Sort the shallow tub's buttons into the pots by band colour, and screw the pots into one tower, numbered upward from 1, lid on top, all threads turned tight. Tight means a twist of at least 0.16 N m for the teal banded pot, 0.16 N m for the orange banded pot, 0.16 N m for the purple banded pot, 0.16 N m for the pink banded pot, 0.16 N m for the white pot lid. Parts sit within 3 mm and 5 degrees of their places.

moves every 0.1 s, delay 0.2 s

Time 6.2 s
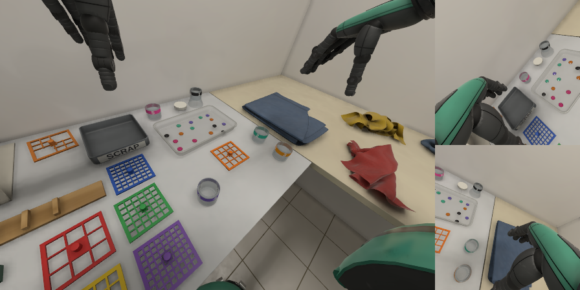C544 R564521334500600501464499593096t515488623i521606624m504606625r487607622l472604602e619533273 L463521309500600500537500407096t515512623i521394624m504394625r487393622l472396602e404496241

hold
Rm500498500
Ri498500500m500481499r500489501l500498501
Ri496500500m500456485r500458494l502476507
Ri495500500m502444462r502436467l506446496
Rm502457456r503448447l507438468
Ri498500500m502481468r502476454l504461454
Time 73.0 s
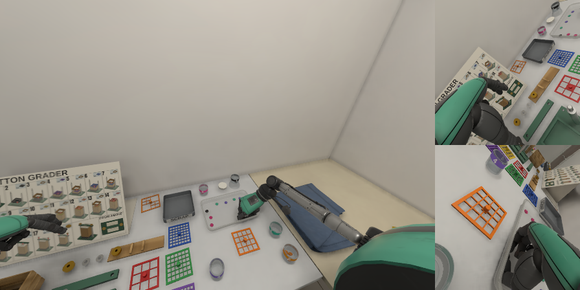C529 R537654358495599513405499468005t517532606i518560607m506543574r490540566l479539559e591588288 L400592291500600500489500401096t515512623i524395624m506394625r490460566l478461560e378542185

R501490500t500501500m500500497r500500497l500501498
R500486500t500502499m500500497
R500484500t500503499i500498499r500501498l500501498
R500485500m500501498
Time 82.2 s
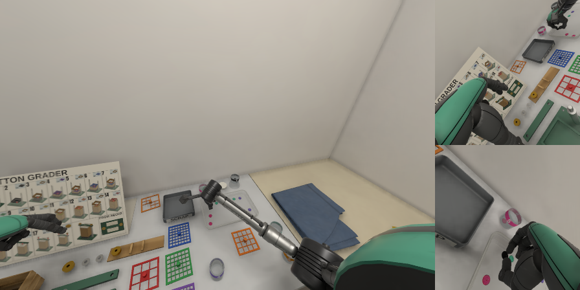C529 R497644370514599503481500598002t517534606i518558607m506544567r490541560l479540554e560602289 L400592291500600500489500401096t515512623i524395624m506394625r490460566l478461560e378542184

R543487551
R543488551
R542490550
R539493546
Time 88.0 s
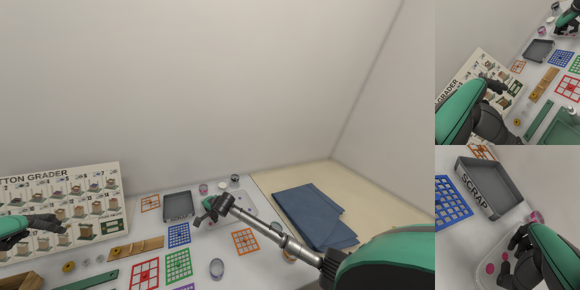C529 R497653359512599508444500583011t517528606i517565608m506543574r490540566l479539559e572601284 L400592291500600500489500401096t515512623i524395624m506394625r490460566l478461560e378542184

R500502499499500500500t500505501i500496501
hold
Ri500496501
Rt500502500i500496501
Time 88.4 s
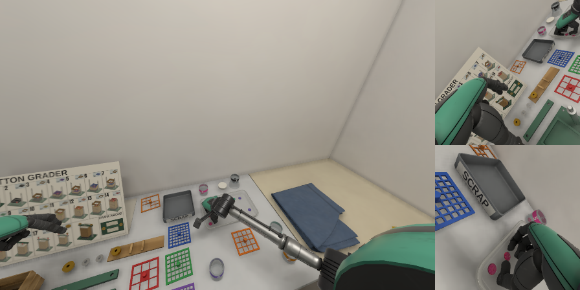C529 R497654359511599508444500583008t517530606i518563607m506543574r490540566l479539559e572602284 L400592291500600500489500401096t515512623i524395624m506394625r490460566l478461560e378542185

Ri500496501
Rt501498499i500499500
Rt501500498i501499499m500500498r500500498l500500499
Ri500499499m500500497r500500497l500500497
R501499499t500503499i500497499m500500497
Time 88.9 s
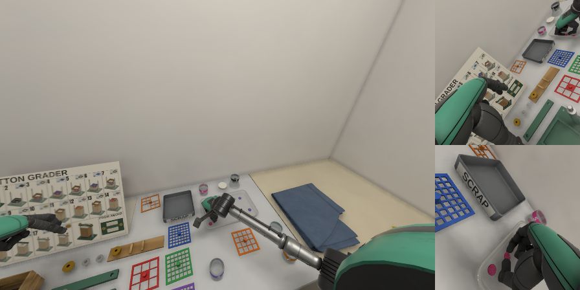C529 R497654359511599508444500583004t517532607i518560608m506543574r490540566l479539559e572602284 L400592291500600500489500401096t515512623i524395624m506394625r490460566l478461560e378542185

R501495499m500500497r500500497
R501490500i500498500m500500497r500500497l500501498
R500485501r500501498
R500484500m500501499
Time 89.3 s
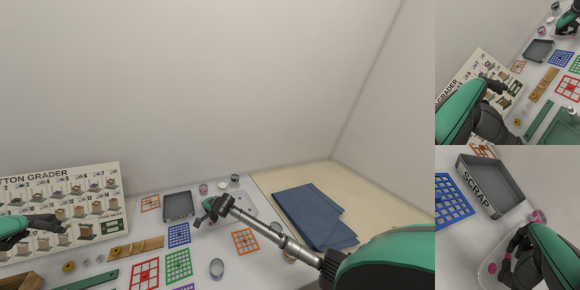C529 R497654359512599507444500583003t518533606i518558607m506543570r490540563l479540556e572602283 L400592291500600500489500401096t515512623i524395624m506394625r490460566l478461560e378542184

R500484500i500498500
R500490500t500502500
R500496500
Ri500497499
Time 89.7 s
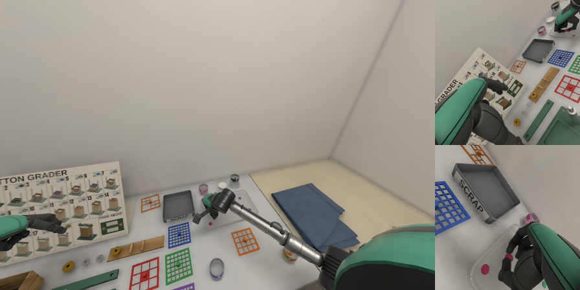C529 R497648359512599507444500583002t518534606i518558607m506544568r490541561l479541555e573601284 L400592291500600500489500401096t515512623i524395624m506394625r490460566l478461560e378542184

Rt500502499
R500501500
R500507500
R500513500
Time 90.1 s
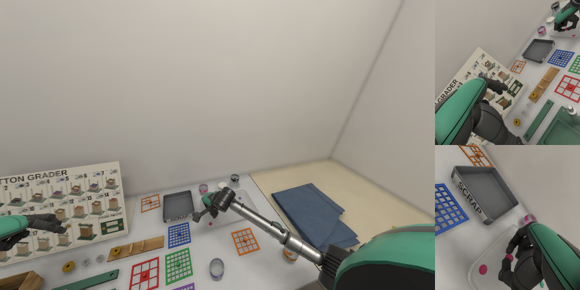C529 R497647359512599507444500583001t518534606i518557608m506544568r490541561l479541555e573601285 L400592291500600500489500401096t515512623i524395624m506394625r490460566l478461560e378542184

R500514500
R500511500
R500507500
R500504500i500498499
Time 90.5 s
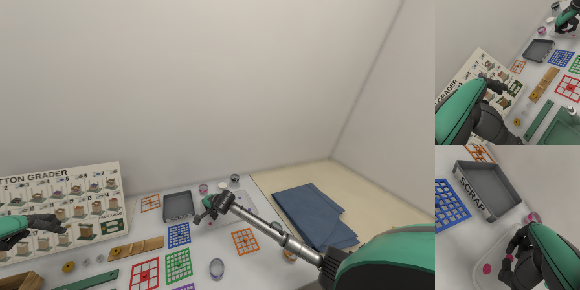C529 R497651359512599507444501583001t518534606i518557608m506544568r490541561l479541555e572601284 L400592291500600500489500401096t515512623i524395624m506394625r490460566l478461560e378542184

Rt500501500i500499500
Rt500499500i500501500
R500500500t500498500i500502500
Rt500497500i500503500
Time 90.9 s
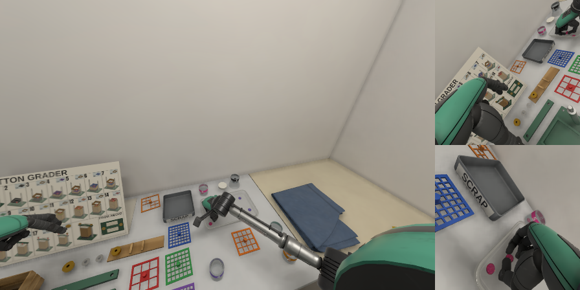C529 R497653359512599507444501583001t518534606i518557608m506544568r490541561l479541555e572602284 L400592291500600500489500401096t515512623i524395624m506394625r490460566l478461560e378542184

Rt500494500i499508500m500500502r500500502l500500502
Rm500499504
Rt500497500m500499505
R500499500r500500502l500500502
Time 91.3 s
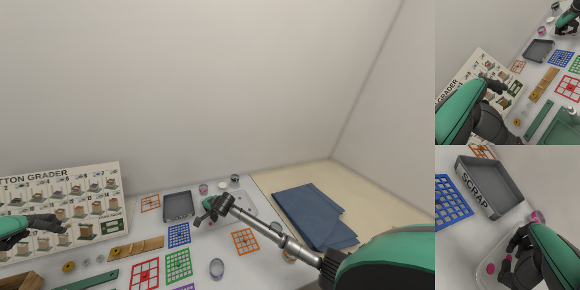C529 R497653359512599507444500583006t518531606i518561608m506544569r491541561l478541555e572602284 L400592291500600500489500401096t515512623i524395624m506394625r490460566l478461560e378542184

R500495500
R500490500r499500502
R501488500r499500502l500499501
R500490500m500500501
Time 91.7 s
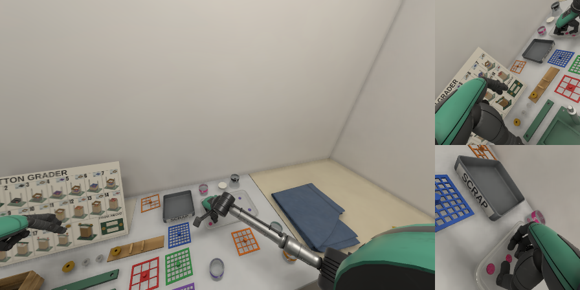C529 R497653359512599507444500583011t518528606i518566608m506543573r491541564l478540558e572602284 L400592291500600500489500401096t515512623i524395624m506394625r490460566l478461560e378542184

R500490500r500499501
R500490500l501499501
R500492500
R500495500
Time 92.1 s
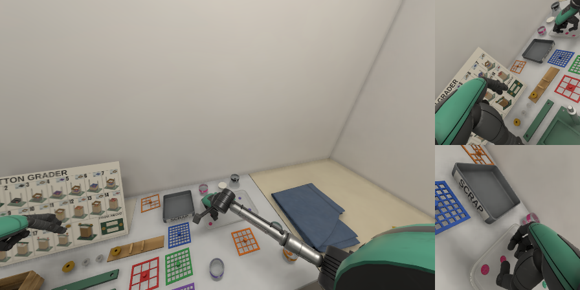C529 R497648359512599507444500583011t518528606i518566608m506543574r490541566l478540559e573601284 L400592291500600500489500401096t515512623i524395624m506394625r490460566l478461560e378542184

hold
hold
hold
R504507503
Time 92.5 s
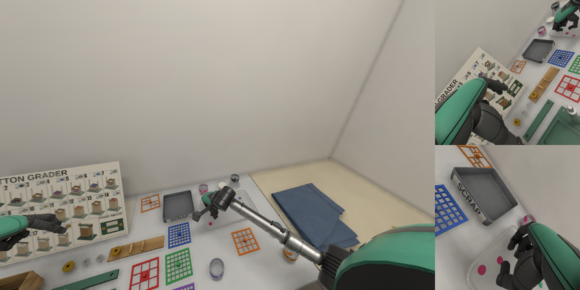C529 R497646359512599507444500583011t518528606i518566608m506543574r490540566l479539560e573600285 L400592291500600500489500401096t515512623i524395624m506394625r490460566l478461560e378542184

R507514505
R506518503
R503516501
R500512500
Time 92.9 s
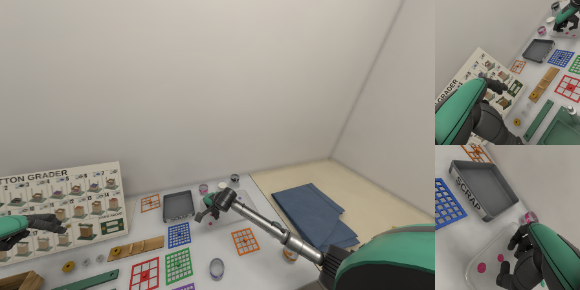C529 R499650360512599507444501583011t518528606i518566608m506543574r490540566l479539560e573601285 L400592291500600500489500401096t515512623i524395624m506394625r490460566l478461560e378542184

R500509500
R499505499
R500503499
R500503499
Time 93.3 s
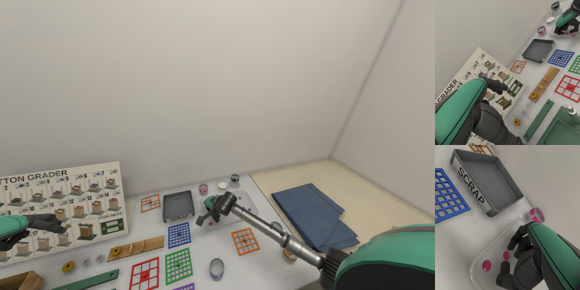C529 R499654361512599508444500583011t518528606i518565607m506543574r490540566l479539560e573601284 L400592291500600500489500401096t515512623i524395624m506394625r490460566l478461560e378542184

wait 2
Rt500503500i500498501
Rt500505500i500496501
hold
Ri500496501
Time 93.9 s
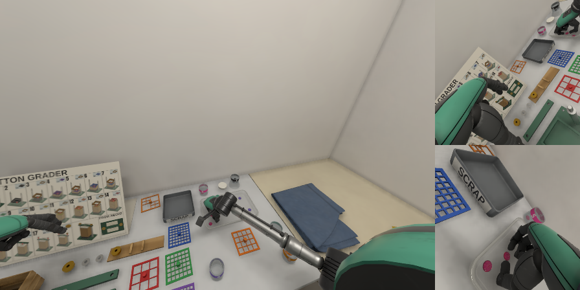C529 R499654361511599508444500583009t518529606i518565607m506543574r490540566l479539560e573601284 L400592291500600500489500401096t515512623i524395624m506394625r490460566l478461560e378542185

Rt500502500i500496501
hold
Rt500498500i500500501
Rt500500499i500499499m500501498r500501498l500501498
